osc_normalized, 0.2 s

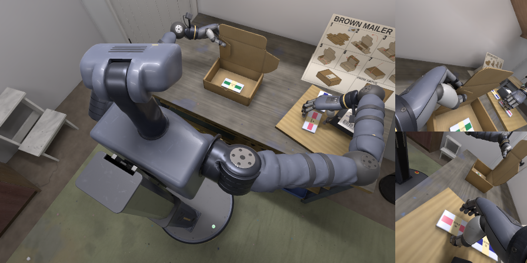R 513 -399 861, -9 0 -100, 1 100 0, 71, tips 15 4 124, 21 89 125, 4 90 125, -12 91 122, -28 92 108. L 635 87 996, -13 -92 -38, -99 15 -2, 2, tips 12 -32 124, 19 -49 125, 5 -49 125, -13 -50 120, -27 -49 109. Base. Camera -80 -258 1722, 32 29 -90, 49 -86 -11

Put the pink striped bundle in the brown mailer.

[0.000, -0.001, -0.089, 0.000, 0.000, 0.000, -0.27, 0.001, 0.025, 0.000, 0.000, -0.029, 0.000, 0.000, -0.023, 0.000, 0.000, -0.024, 0.000, 0.000, -0.039, 0.002, 0.000, 0.000, 0.000, 0.000, 0.000, 0.000, 1.00, -0.006, 0.000, 0.000, 0.000, 0.000, 0.000, -0.001, -0.007, 0.007, 0.000, 0.000, 0.000, 0.000, 0.000, 0.000, 0.000, 0.000, 0.000]
